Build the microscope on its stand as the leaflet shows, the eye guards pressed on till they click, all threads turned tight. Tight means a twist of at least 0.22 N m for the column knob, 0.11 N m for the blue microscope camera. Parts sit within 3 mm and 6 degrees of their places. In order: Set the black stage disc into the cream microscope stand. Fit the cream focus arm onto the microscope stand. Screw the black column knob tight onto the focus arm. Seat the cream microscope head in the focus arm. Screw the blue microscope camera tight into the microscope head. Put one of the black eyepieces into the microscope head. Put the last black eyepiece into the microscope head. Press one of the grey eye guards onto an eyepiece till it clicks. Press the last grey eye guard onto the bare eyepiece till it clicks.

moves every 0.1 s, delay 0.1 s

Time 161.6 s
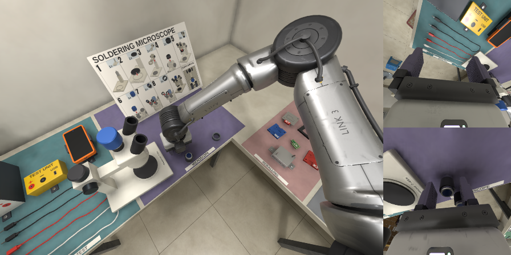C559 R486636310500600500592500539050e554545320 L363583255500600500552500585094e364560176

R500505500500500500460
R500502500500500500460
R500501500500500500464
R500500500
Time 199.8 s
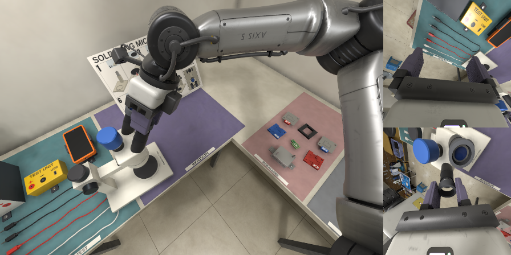C559 R473570296459587472533543584034e573534317 L363583255500600500552500585094e364560176

R498507498
R498505498
R498504498
hold
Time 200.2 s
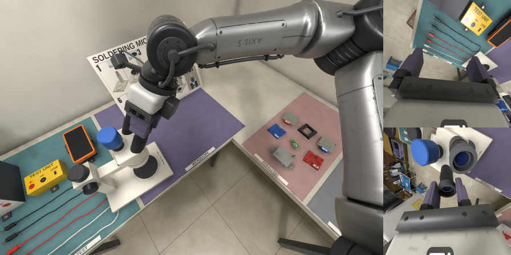C559 R472572295458586472533543584034e572534317 L363583255500600500552500585094e364560176

R499502500
hold
hold
R498503499
R497505499
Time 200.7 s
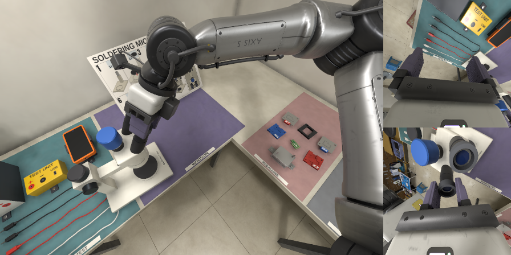C559 R472572295458586472533543584034e572534317 L363583255500600500552500585094e364560176

R496508498
R495511497
R494512497
R494514497
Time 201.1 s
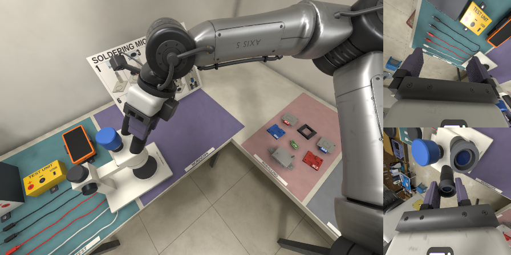C559 R471573294458586472532544584034e571535317 L363583255500600500552500585094e364560176

hold
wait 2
R496510498
R497507499
R498504499
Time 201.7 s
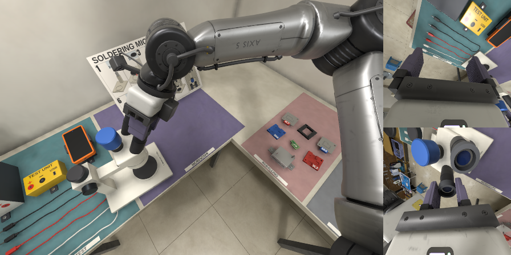C559 R471573294458586472532543584034e571535317 L363583255500600500552500585094e364560176

R500501500500500500518
hold
hold
R500500500
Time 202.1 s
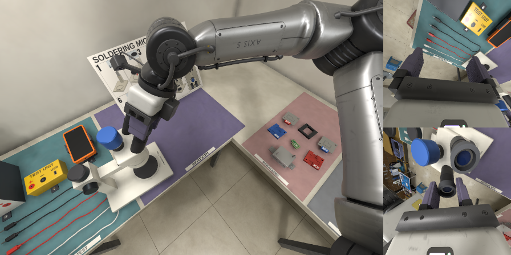C559 R471573294458586472532543584041e572535317 L363583255500600500552500585094e364560176

hold
hold
hold
R501497501
R504492503
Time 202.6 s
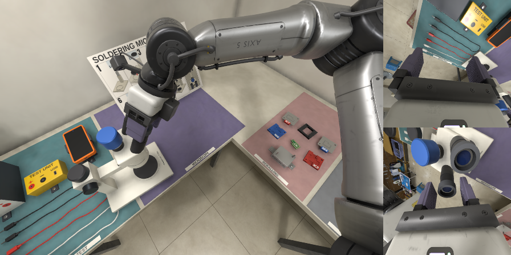C559 R471572295458586472532543584052e572535317 L363583255500600500552500585094e364560176

R507484505
R510477507
R514469509
R516462511
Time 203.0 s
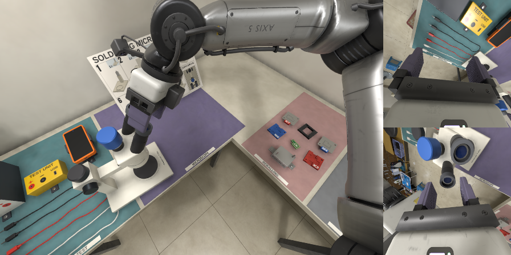C559 R476562298458586472532543584052e576532316 L363583255500600500552500585094e364560176

R515460510e512486492
R513463509e509486492
R510473506
R506484504
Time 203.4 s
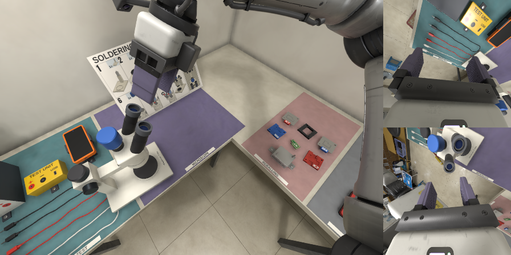C559 R482547301458586472532543584052e580527313 L363583255500600500552500585094e364560176

R502493502
hold
hold
hold
hold
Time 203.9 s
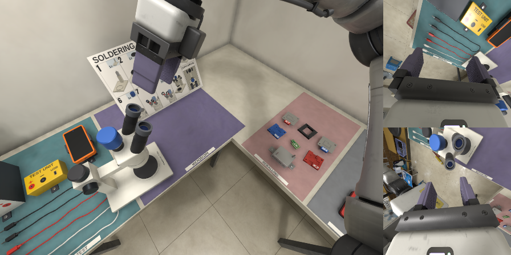C559 R482545302458586472532543584052e581526313 L363583255500600500552500585094e364560176

hold
R500501499
hold
hold
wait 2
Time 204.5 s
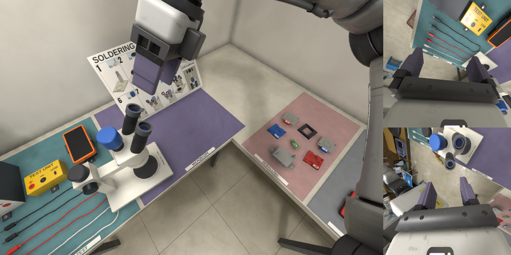C559 R482545302458586472532543584052e581526313 L363583255500600500552500585094e364560176

hold
hold
hold
hold
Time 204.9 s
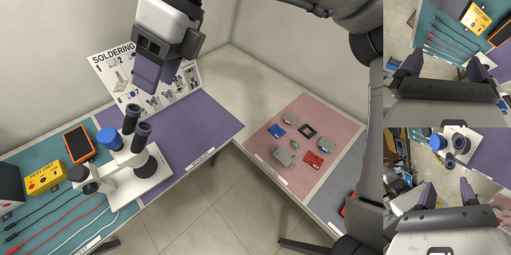C559 R482545302458586472532543584052e581527313 L363583255500600500552500585094e364560176

done
